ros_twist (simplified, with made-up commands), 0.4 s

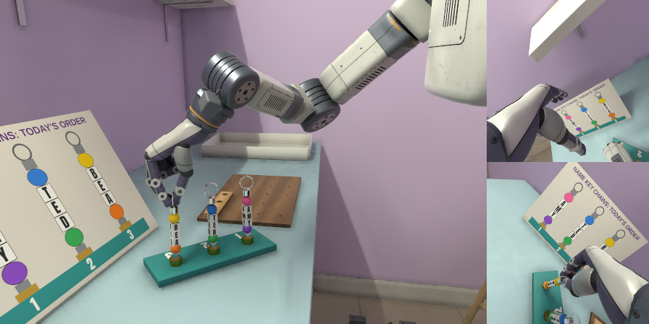R 530 1 141, 0 0 -100, 99 14 0, 0, tips 14 41 123, 23 51 125, 6 52 125, -9 40 57, -22 41 52. L 625 -18 495, 0 0 -100, -100 0 0, 96, tips 15 12 123, 21 -106 124, 4 -106 125, -13 -107 122, -28 -104 102. Camera 281 565 364, 21 -94 -26, -98 -21 -2

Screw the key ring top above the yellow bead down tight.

right_twist: {linear: {x: 0.001, y: 0.001, z: 0.000}, angular: {x: 0.00, y: 0.00, z: 1.16}}
right_gripper: {position: 0.031}
right_thumb: {thumb_x: 0.002, thumb_y: -0.041, thumb_z: 0.003}
right_index: {index_x: 0.002, index_y: 0.046, index_z: 0.002}
right_middle: {middle_x: 0.000, middle_y: 0.045, middle_z: 0.003}
right_ring: {ring_x: -0.003, ring_y: 0.003, ring_z: 0.013}
right_little: {little_x: 0.002, little_y: -0.003, little_z: 0.009}
left_twist: {linear: {x: 0.000, y: 0.000, z: 0.000}, angular: {x: 0.00, y: 0.00, z: 0.00}}
left_gripper: {position: 0.096}
left_thumb: {thumb_x: 0.000, thumb_y: 0.000, thumb_z: 0.000}
left_index: {index_x: 0.000, index_y: 0.000, index_z: 0.000}
left_middle: {middle_x: 0.000, middle_y: 0.000, middle_z: 0.000}
left_ring: {ring_x: 0.000, ring_y: 0.000, ring_z: 0.000}
left_little: {little_x: 0.000, little_y: 0.000, little_z: 0.000}
